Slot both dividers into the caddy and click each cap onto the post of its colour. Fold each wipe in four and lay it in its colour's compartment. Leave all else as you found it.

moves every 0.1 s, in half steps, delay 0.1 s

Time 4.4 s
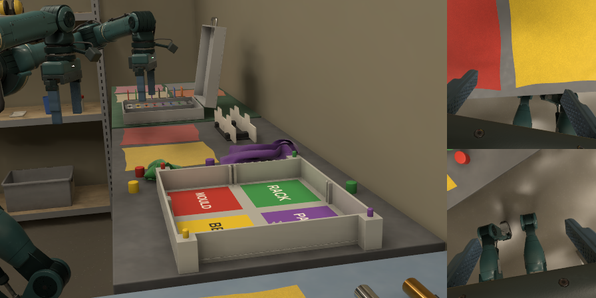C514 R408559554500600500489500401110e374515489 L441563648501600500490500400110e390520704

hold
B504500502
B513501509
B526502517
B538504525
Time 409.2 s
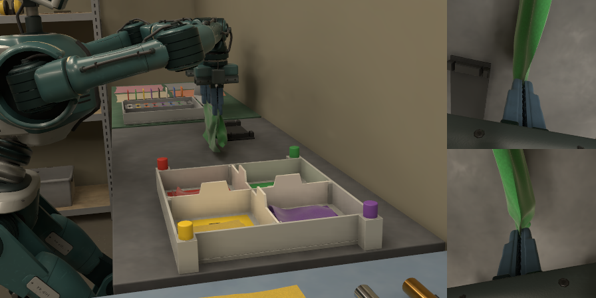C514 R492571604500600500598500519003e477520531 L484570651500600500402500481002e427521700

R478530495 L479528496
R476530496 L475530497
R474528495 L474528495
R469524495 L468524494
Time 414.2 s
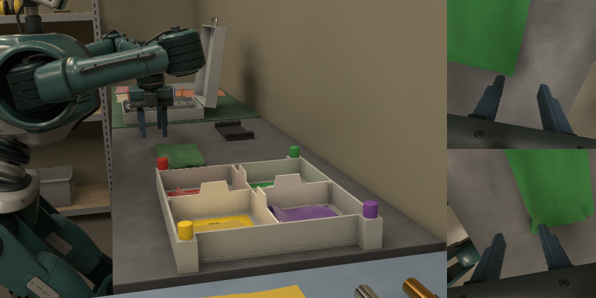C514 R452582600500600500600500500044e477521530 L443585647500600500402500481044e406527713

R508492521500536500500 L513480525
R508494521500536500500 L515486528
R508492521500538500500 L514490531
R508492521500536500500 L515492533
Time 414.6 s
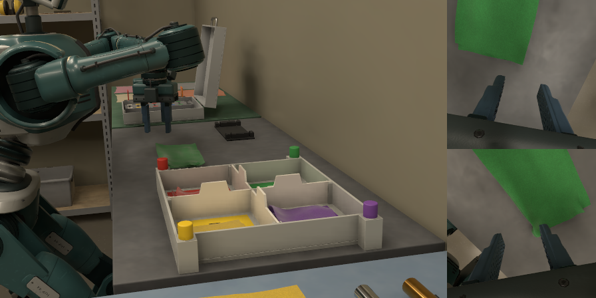C514 R454580604500600500596500472047e477519534 L445581653500600501402500481044e402527714

R508492521500536500500 L516492535499500498500
R508492521500536500503 L516492535
R508492521500536500500 L516492535500500500500
R510492520500536500500 L516492535
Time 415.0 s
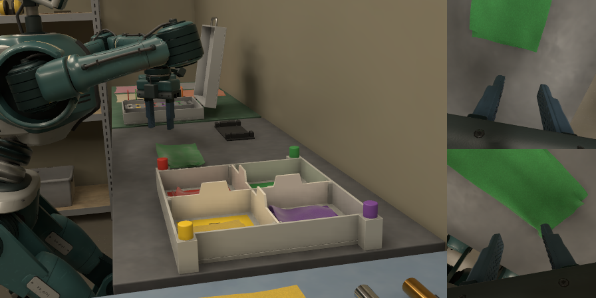C514 R455578609500600500585500447050e476518537 L449580661500600500402500481044e397528716

R510492520500536500500 L518492534
R508492521501536502500e494484513 L515492533
R508494521501536502500e493486516 L515492533
R508492521500536500500 L516492535
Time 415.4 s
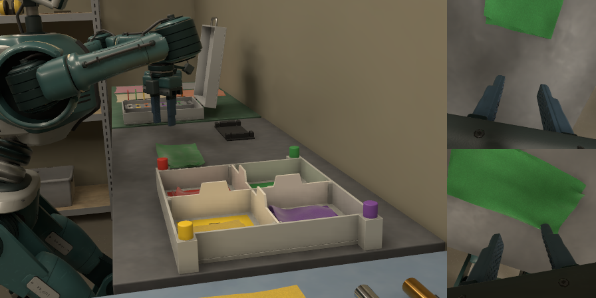C514 R457577613500600500567500426050e475515541 L452578668500600500402500481044e395529716

R508492521500536500500 L516492535
R508492521500536500503 L516492535
R508492521500536500500 L517492532
R508492521500536500500 L517492532
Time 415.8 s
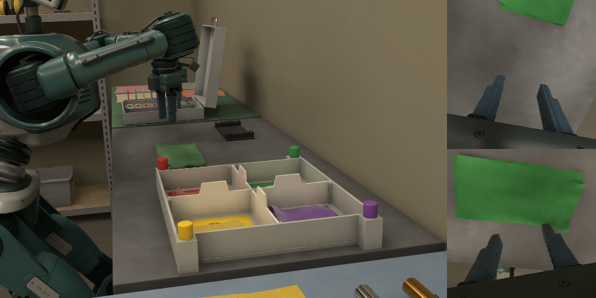C514 R459575618500600500545500410053e473514545 L456576676500600500402500481044e393529716

R507492519500536500500 L516492535
R508492516500532500500 L514494531
R507494515500526500500 L510494524
R503498510500518500500 L508496516
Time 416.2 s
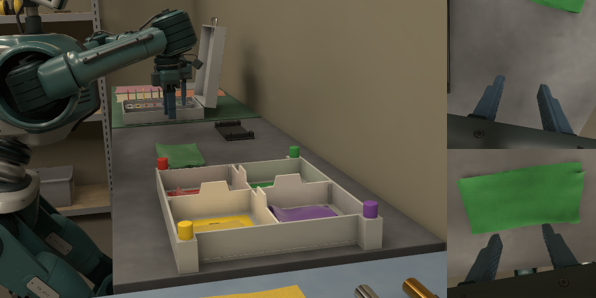C514 R461573622500600500522500402053e472513548 L459574682500600500402500481044e393529717

R500500504
hold
hold
R504512500
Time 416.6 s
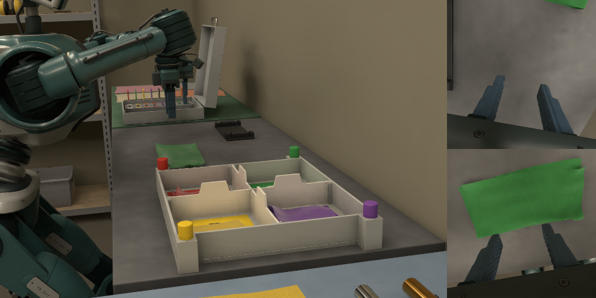C514 R461573622500600500519500402053e472513549 L459574683500600500402500481044e393529717

R508528498
R511544496
R514554496e508522498
R514560496e507526500
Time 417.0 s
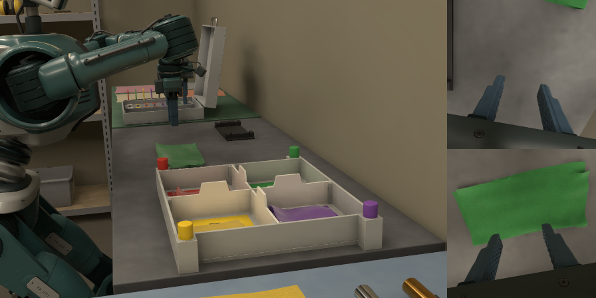C514 R463582622500600500519500402053e473517548 L459574683500600500402500481044e393529717

R515560498e507530500
R511562498e507534503
R506560499e505530504
R502548499e503526505
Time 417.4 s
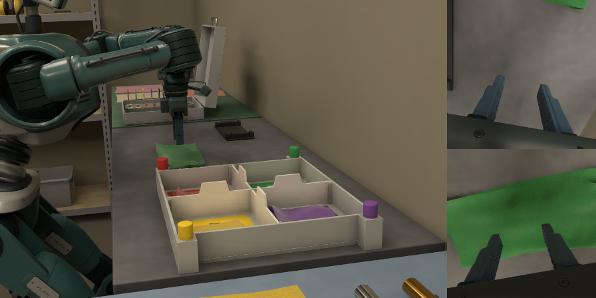C514 R465595621500600500519500402053e475524549 L459574683500600500402500481044e393529717

R500534500e500514504
R500522500e500510504
R501514502
R500510500
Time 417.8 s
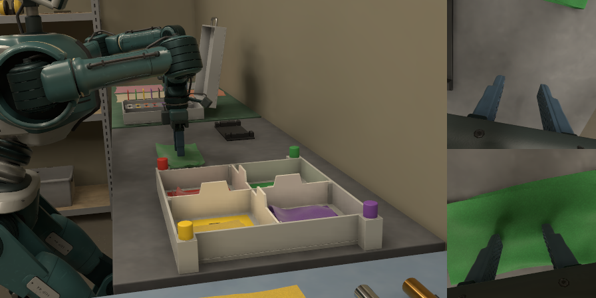C514 R465601621500600500519500402053e475527550 L459574683500600500402500481044e393529717

R500510500
R500510500
R500510500
R500512500
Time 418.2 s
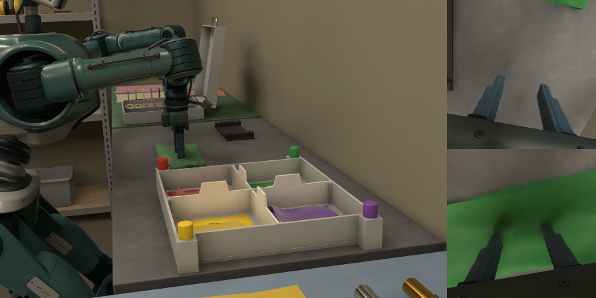C514 R465602621501600499519499402053e475527550 L459574683500600500402500481044e393529717

hold
hold
R500512500501500502496
hold
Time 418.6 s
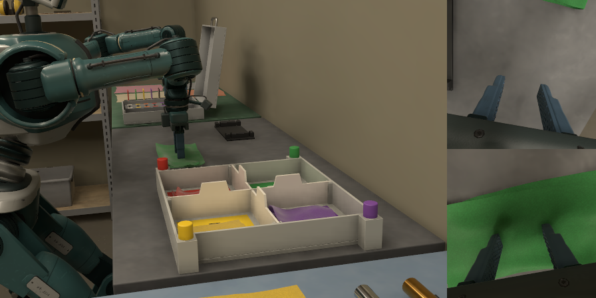C514 R465602621501600499519499402050e475527550 L459574683500600500402500481044e393529717

hold
hold
R500512500503500501496
hold
hold
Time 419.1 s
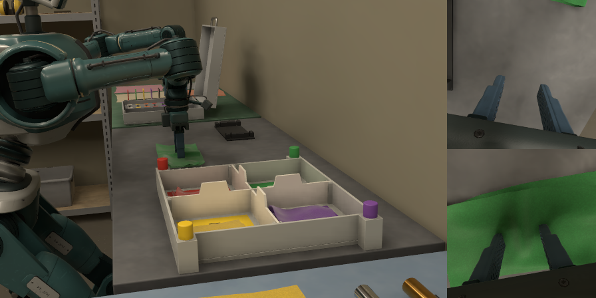C514 R465602621501600499519499402046e475527550 L459574683500600500402500481044e393529717

hold
R500512500501500502495
hold
hold
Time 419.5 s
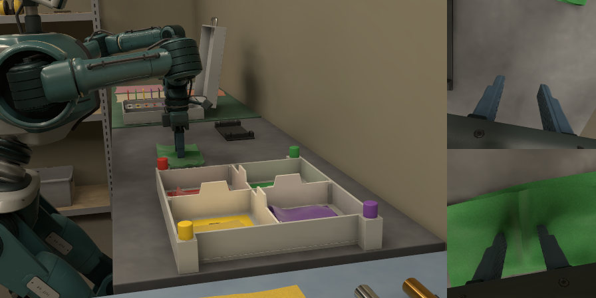C514 R465602621500600499519499402042e475527550 L459574683500600500402500481044e393529717

hold
R500512500503500501496
hold
hold
hold
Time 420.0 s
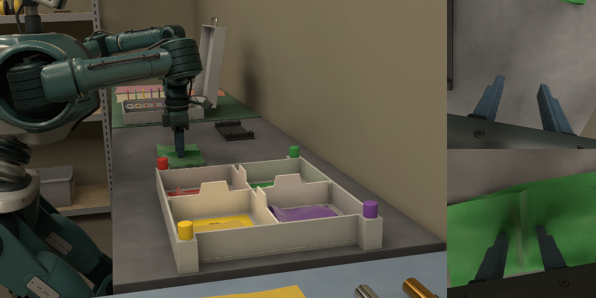C514 R466602621500600499519499402038e475527550 L459574683500600500402500481044e393529717

R498512501501500502496
hold
hold
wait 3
R498512501501500502495
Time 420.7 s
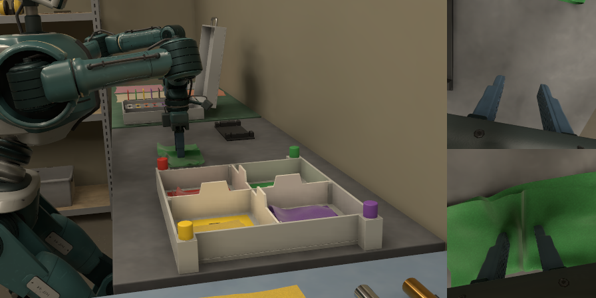C514 R466602621500600499518499402034e475527550 L459574683500600500402500481044e393529717

hold
hold
hold
R500512500502498499496
